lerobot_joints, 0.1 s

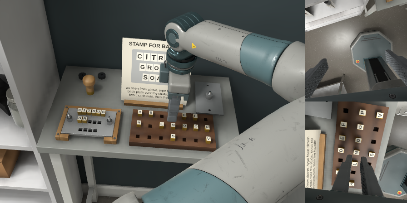R joints 110 51 -116 107 -81 76 -46, 582 -311 979, 1 1 -100, -99 -14 -1, 19. L joints -31 140 75 132 139 -81 82, 330 160 1233, 0 0 -100, 0 -100 0, 128. Torso joints 710. Camera 6 -332 1611, 69 9 -72, 19 -98 6
{"right_j1.pos": 110.1, "right_j2.pos": 50.8, "right_j3.pos": -116.2, "right_j4.pos": 107.0, "right_j5.pos": -80.8, "right_j6.pos": 75.9, "right_j7.pos": -45.7, "right_grip.pos": 15, "left_j1.pos": -31.4, "left_j2.pos": 139.8, "left_j3.pos": 74.8, "left_j4.pos": 132.3, "left_j5.pos": 139.1, "left_j6.pos": -81.5, "left_j7.pos": 82.1, "left_grip.pos": 100, "t1.pos": 710.4}

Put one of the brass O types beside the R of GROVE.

{"right_j1.pos": 108.8, "right_j2.pos": 54.1, "right_j3.pos": -116.8, "right_j4.pos": 104.2, "right_j5.pos": -82.1, "right_j6.pos": 76.2, "right_j7.pos": -51.2, "right_grip.pos": 15, "left_j1.pos": -31.4, "left_j2.pos": 139.8, "left_j3.pos": 74.8, "left_j4.pos": 132.3, "left_j5.pos": 139.0, "left_j6.pos": -81.5, "left_j7.pos": 82.0, "left_grip.pos": 100, "t1.pos": 710.4}
